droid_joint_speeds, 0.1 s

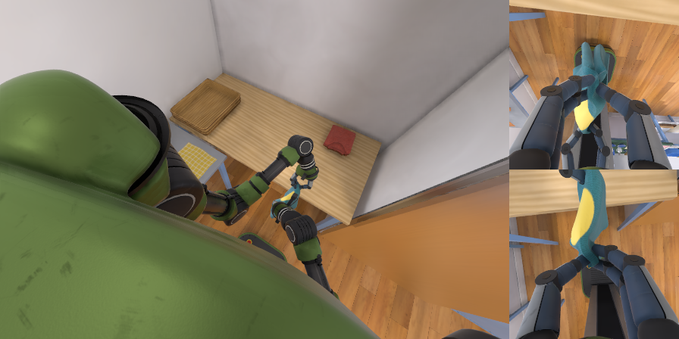R joints -51 -23 127 10 -59 131, 321 28 263, 42 0 -91, -1 -100 0, 0, tips 0 -11 143, 12 5 146, -12 2 146. L joints -17 9 99 43 -102 122, 449 26 263, -21 0 -98, -1 -100 0, 0, tips 0 9 144, 12 -7 146, -12 -8 146. Torso joints 836. Base. Camera 85 34 1022, 38 25 -89, 55 -84 0

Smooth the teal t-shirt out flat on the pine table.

[0.00, 0.00, 0.00, 0.00, 0.00, 0.00, 1.00, 0.000, 0.000, 0.000, 0.000, 0.000, 0.000, 0.000, 0.000, 0.000, 0.00, 0.00, 0.00, 0.00, 0.00, 0.00, 1.00, 0.000, 0.000, 0.000, 0.000, 0.000, 0.000, 0.000, 0.000, 0.000, 0.000, 0.000, 0.000, 0.00]
